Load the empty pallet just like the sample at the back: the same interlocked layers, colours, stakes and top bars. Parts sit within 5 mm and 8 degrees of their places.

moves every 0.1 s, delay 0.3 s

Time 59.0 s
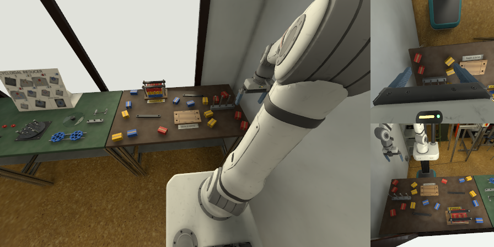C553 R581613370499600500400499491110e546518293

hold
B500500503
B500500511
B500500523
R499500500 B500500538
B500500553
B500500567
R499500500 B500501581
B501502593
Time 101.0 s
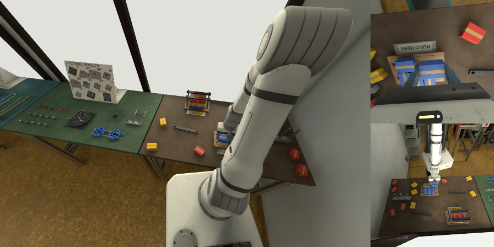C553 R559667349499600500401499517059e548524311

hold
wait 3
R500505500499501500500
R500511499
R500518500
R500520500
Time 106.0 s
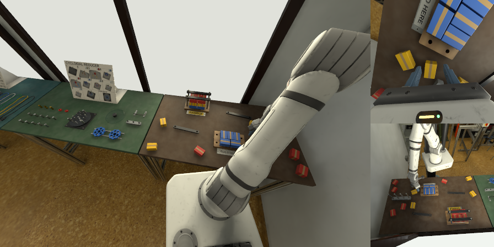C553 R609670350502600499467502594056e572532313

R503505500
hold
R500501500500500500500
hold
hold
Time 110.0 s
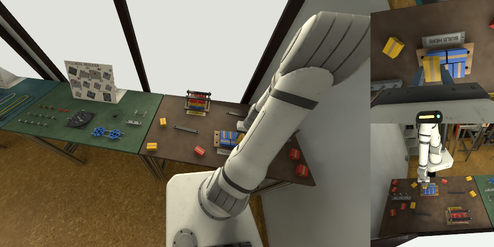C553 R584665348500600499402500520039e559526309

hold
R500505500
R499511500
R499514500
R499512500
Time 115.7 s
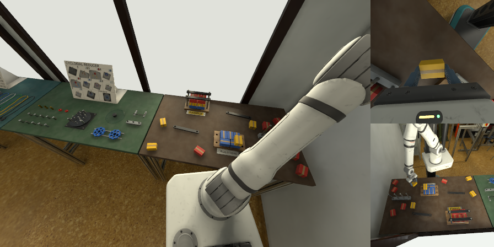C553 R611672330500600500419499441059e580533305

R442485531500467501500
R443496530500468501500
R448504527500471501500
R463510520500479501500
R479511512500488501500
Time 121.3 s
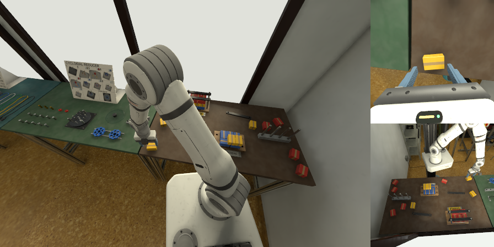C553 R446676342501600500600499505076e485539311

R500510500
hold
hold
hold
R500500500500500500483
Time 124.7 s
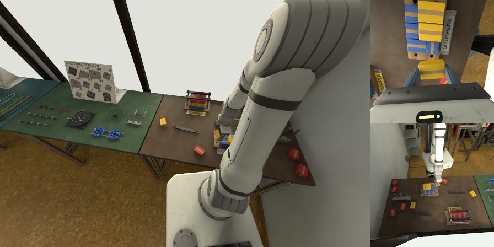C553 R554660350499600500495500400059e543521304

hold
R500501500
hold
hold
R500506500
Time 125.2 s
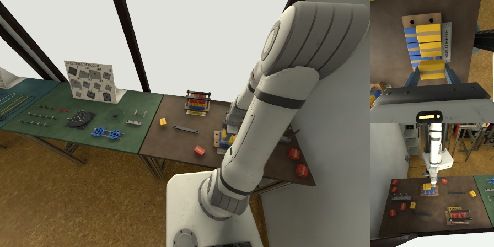C553 R562661351500600500483500401059e547522306

R499512501500501500500
R500519501
R501520500
R501519499
R501514499
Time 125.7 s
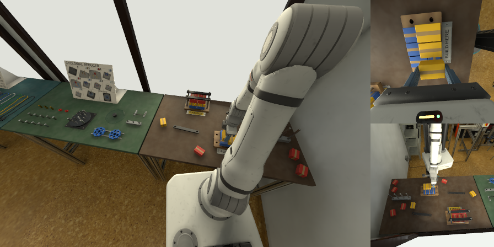C553 R562663351500600500483500402059e548524309

R501509500
R500505500500500500514
R500502500500500500508
hold
hold
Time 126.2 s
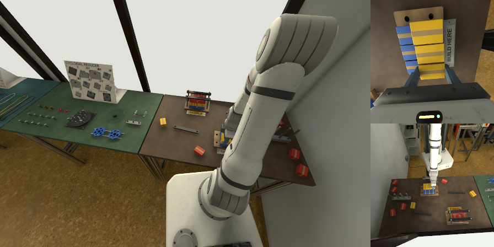C553 R562672351500600499482499402059e551528317

hold
hold
R500489500
R497477501500500500509
R483468506500499500500
R467467513500497500500
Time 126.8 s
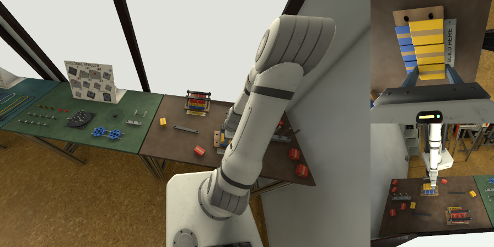C553 R562673351500600499482499402067e551528318

R451477521500494500500
R442489525500493500500
R437498527500493501500
R436502527500493501500
R436505526500493501500
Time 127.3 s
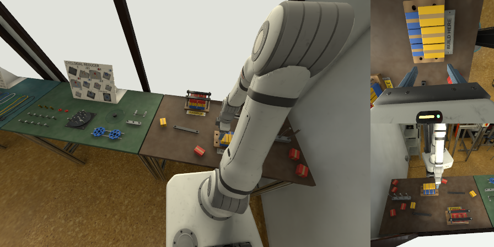C553 R550659356500600500486500401076e542522307

R436507526500492501500
R436509527500492501500
R436510526500493501500
R437511526500493501500
R437512526500493501500
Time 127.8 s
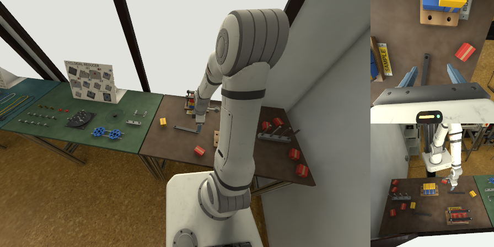C553 R518660369501600499499499400076e527526316

R437514527500493501500
R438516526500493501500
R440517525501493501500
R444518523501494501500
R457517518500495501500
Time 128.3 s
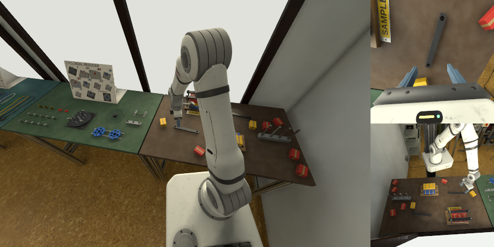C553 R486665382501600499512499401076e510537327

R471514512500497501500
R486509507
R494505503
R499503501
hold
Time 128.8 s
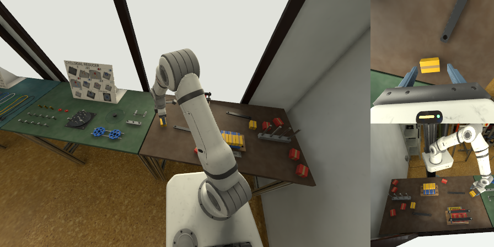C553 R461673392500600499522499402076e496550335

hold
hold
R499506500500499500500
R499513501
R499519501
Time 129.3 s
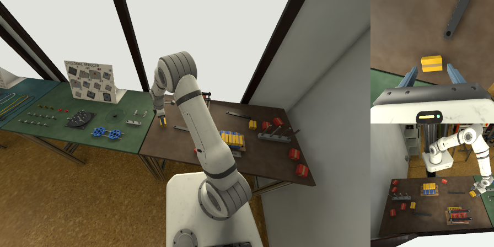C553 R460675393500600499522499402076e495552336

R500520500500500500492
R500515499
R500510499
R500504500
hold
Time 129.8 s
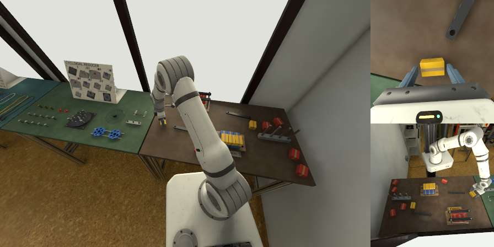C553 R459682393500600499522499403070e493556339

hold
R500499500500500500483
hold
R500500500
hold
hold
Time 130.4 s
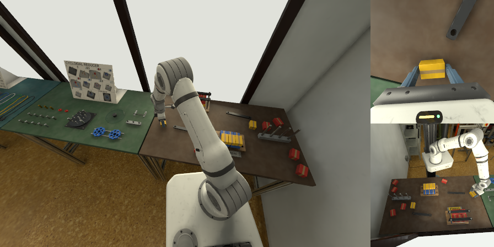C553 R459684393500600499522499403066e492557340

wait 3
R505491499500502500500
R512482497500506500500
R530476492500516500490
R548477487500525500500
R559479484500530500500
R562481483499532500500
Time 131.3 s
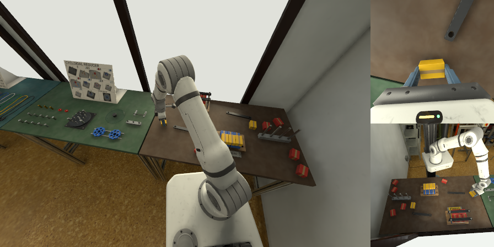C553 R461681393500600499519499402060e494554338

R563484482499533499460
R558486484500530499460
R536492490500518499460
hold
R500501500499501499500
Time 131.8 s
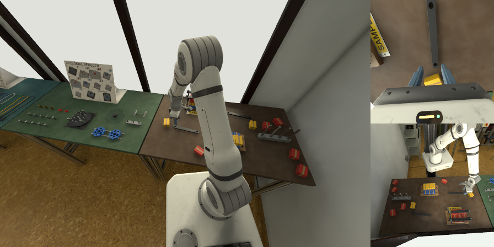C553 R490670385499600499468499405041e511539331

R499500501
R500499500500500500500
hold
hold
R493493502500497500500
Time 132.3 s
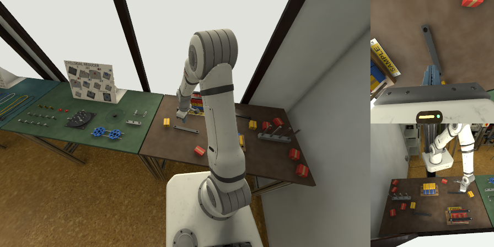C553 R499668383500600499453499412000e516536329

R483488505500492500540
R463491511500483500540
R446501517500475500540
R438511519500472500540
R442518517500474500540
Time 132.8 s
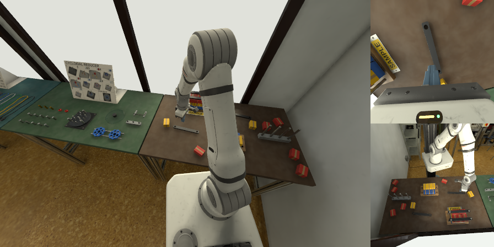C553 R495666384500600499457499410000e515536328

R457520512500480500540
R473519508500487500540
R487513504501494501540
R496507502501498501533
hold
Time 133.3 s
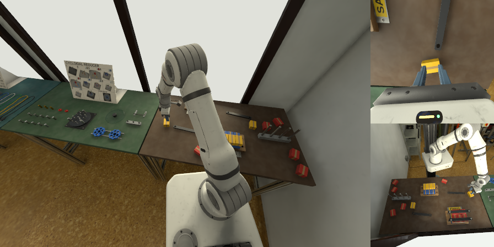C553 R469671391501600499498499400034e500547335

hold
hold
hold
R501505499
R502511499
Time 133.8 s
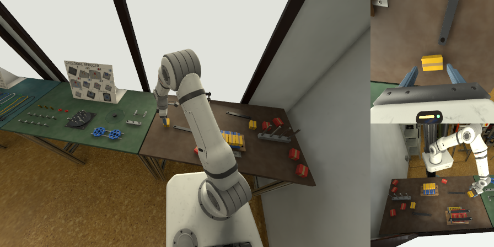C553 R465675393500600499504499400076e497550336

R502517499
R501518500500500500492
R500515500
R500510500
R500504500
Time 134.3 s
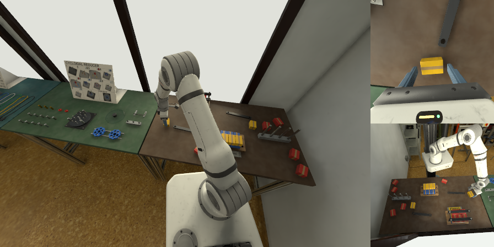C553 R466680392500600499504499400076e497552338

R500501500
hold
R500500500500500500483
hold
hold
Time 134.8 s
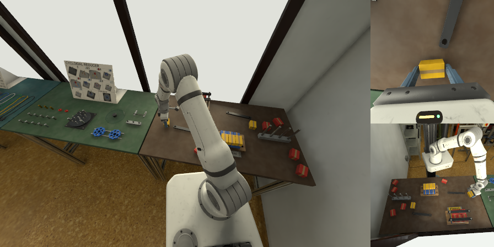C553 R466684392500600499504499400068e496555340

hold
hold
R500500500500500500490
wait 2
R503489499500502500500
R509477497500505500500
R528468492500514500500
R548467486500523500500
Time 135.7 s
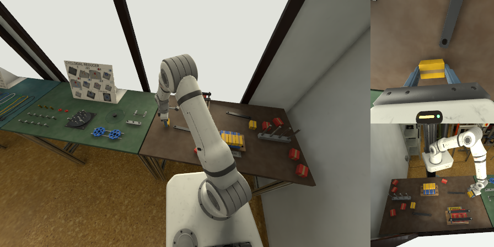C553 R466684392500600499504499400059e496555340

R561470483500530500500
R565476481499533500500
R567481480499534500500
R568484480499534499500
R569486480500535499500
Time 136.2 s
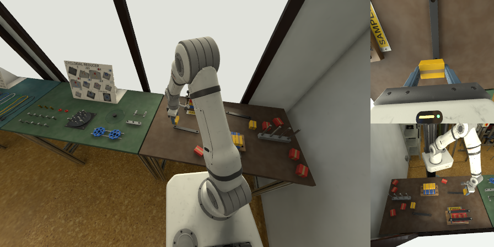C553 R486669387500600500469500405059e508541332

R569488481500535499500
R570490480499535499500
R570492480499535499500
R570493480500535499500
R570495481500535499500
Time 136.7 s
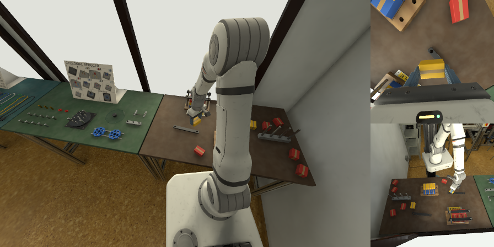C553 R521661377499600500420499440059e527530322

R568497481500534499500
R563500482500532499500
R547503486500524499500
R530505491499515500500
R515505497499507500500
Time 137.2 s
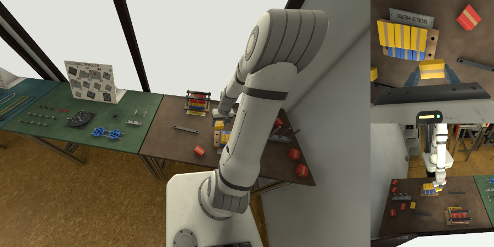C553 R556659367499600500400499497059e543526314

R507503499500503499500
R502501500
hold
hold
hold
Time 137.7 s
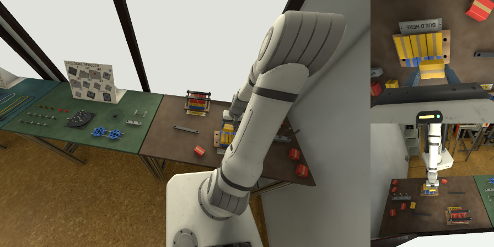C553 R567661364500600499401500517059e550526314

R500504500
R500510500
R500516500
R500519499
R500518498
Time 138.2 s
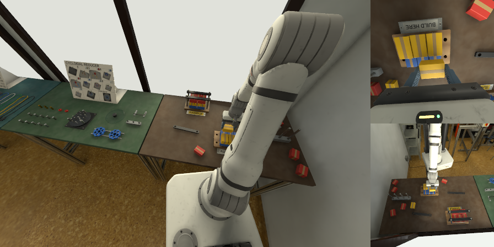C553 R567662364500600499401500517059e550526315

R500515498
R499509499
R499505499500501500515
R500502500500501500508
hold
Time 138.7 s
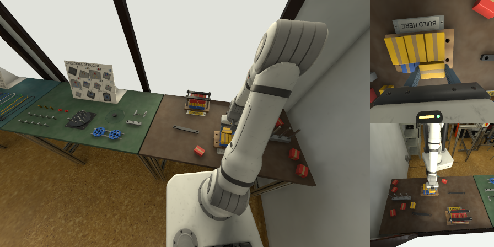C553 R567671364500600499401500517059e552530321

hold
hold
hold
hold
hold
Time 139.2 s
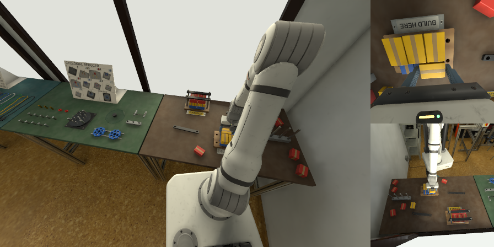C553 R567671364500600499402500518067e553531322

R500489500
R502478501500499500509
R512466505500491500500
R524463509500482500500
R537472515500474500500
R544486518499468500500
R548498521499465500500
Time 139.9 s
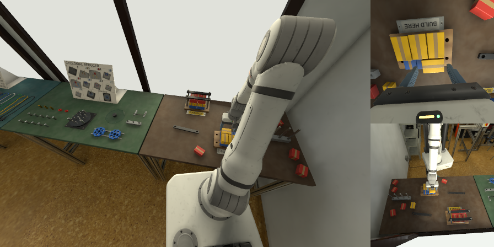C553 R569664365500600499401500513076e552528317

R549504521500464500500
R548508520500464500500
R548511520500465499500
R548515521500465499500
R548519520500465499500
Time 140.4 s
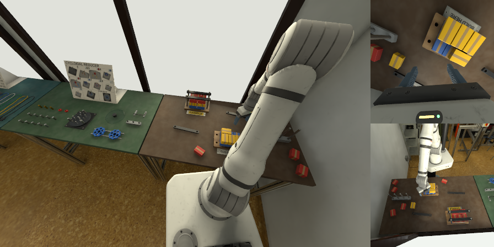C553 R591657374499600499409499459076e561531318

R546525519500466500500
R542529517500469500500
R529527512501478499500
R516522507501487499500
R505513503
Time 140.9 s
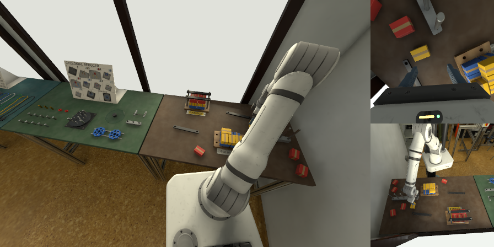C553 R615665384499600499450499414076e576544329

R502507501
hold
R500501499500500500500
hold
hold
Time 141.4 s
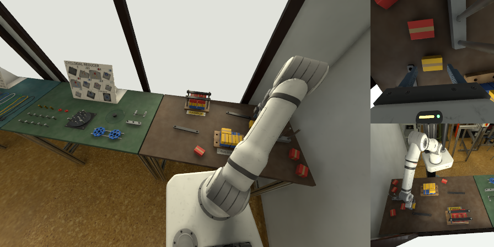C553 R624675388500600499470499405076e582553334

R500505500
R499511499
R500517499500499500500
R500519499500499500492
R500516500
